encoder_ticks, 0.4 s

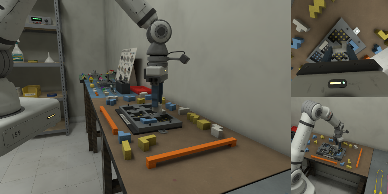R joints -13 30 106 -1 44 26, 568 114 76, 1 -1 -100, -22 -97 0, 46. Torso joints 437. Camera 583 -454 221, -9 97 -22, 99 10 2
1902,2385,3250,2040,2549,2347,46,437

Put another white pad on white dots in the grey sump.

1797,2324,3359,2046,2504,2782,42,437
